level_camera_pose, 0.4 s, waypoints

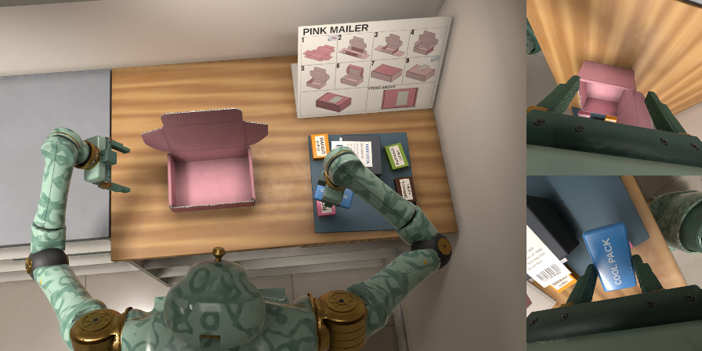R 191 1323 385, 1 100 -1, -30 -1 -95, 54. L -359 1296 440, 46 89 4, -8 0 100, 100. Base. Camera 2306, 1 95 31, 100 -1 0
R548831346501600499470499405054 L410824360546589504492500600100 B500500500

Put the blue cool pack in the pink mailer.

R512831353499600499429499429049 L410824360546589504492499600100
